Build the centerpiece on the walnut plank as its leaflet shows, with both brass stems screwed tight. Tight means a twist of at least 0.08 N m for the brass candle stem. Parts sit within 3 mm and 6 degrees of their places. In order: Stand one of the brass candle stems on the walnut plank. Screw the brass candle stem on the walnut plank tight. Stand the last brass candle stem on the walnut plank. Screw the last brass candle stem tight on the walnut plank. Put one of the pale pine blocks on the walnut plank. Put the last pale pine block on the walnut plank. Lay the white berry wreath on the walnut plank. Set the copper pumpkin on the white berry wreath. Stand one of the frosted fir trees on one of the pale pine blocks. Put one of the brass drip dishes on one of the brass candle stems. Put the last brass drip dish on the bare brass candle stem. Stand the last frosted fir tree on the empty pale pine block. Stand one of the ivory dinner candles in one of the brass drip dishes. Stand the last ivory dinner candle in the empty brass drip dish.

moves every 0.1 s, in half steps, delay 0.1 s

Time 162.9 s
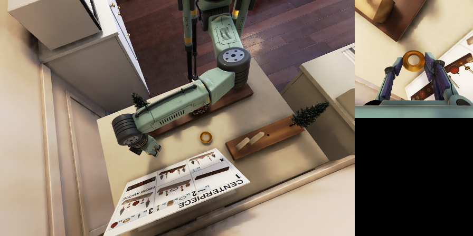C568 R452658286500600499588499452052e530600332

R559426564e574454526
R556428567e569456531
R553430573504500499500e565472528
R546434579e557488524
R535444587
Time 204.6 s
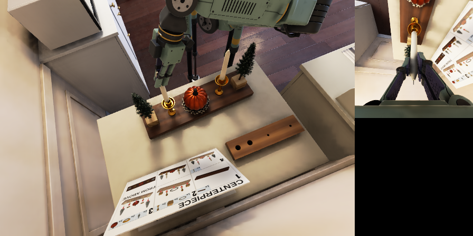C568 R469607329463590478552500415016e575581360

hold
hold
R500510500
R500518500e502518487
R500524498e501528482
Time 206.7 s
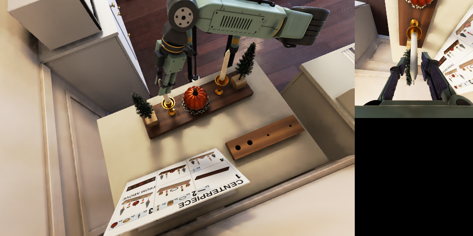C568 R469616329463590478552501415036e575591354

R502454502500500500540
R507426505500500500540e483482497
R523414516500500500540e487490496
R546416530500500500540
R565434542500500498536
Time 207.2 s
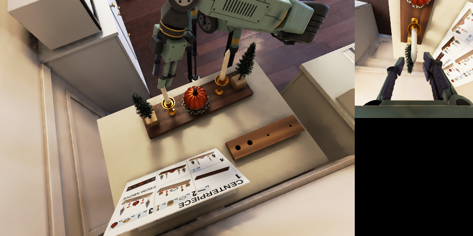C568 R472600331463590478552501415054e574588355

R573464549e546500540
R560494546e551506545
R541514531e541512535
R521520516
R507514507
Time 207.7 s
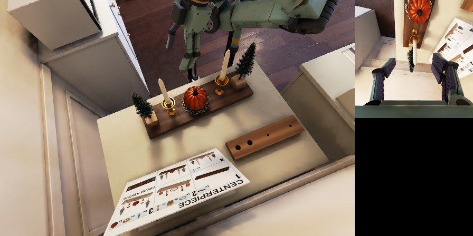C568 R487595341463590477552500415085e584590364

R502508502
hold
hold
hold
hold
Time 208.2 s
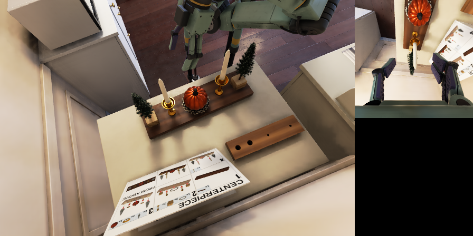C568 R487596342464591478552500415085e584590364

hold
hold
hold
hold
hold
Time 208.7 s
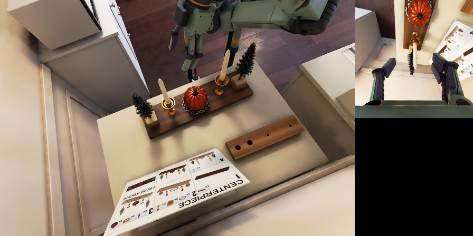C568 R487596342464591478552500415085e584590364

hold
hold
hold
hold
hold
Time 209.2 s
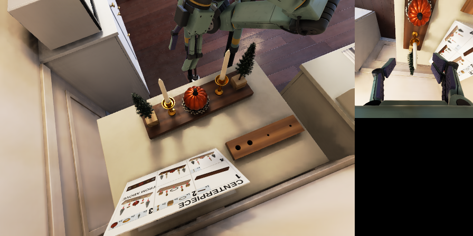C568 R487596342464591478552500415085e584590364

done
